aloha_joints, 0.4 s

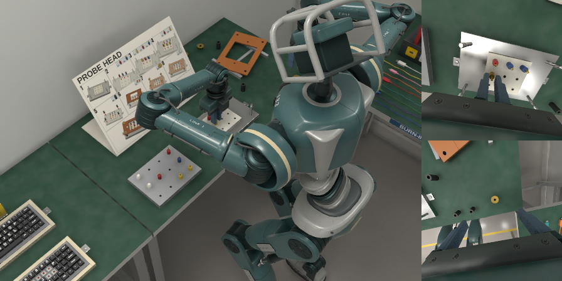R joints 61 88 -50 133 -83 98 -134, 301 -340 141, 1 1 -100, 0 -100 -1, 110. L joints 102 20 -109 111 -84 72 -92, 372 35 62, 0 0 -100, 0 -100 0, 13. Torso joints 328. Base. Camera -385 871 1357, 43 -45 -78, -74 -68 -1
[1.789, 0.357, -1.909, 1.938, -1.463, 1.261, -1.613, 0.12, 1.065, 1.539, -0.874, 2.330, -1.451, 1.711, -2.346, 1.00, 0.328, 0.000, 0.000, 0.000]

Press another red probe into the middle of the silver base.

[1.806, 0.362, -1.892, 1.941, -1.440, 1.279, -1.618, 0.13, 1.064, 1.540, -0.875, 2.330, -1.452, 1.710, -2.346, 1.00, 0.328, 0.000, 0.000, 0.000]
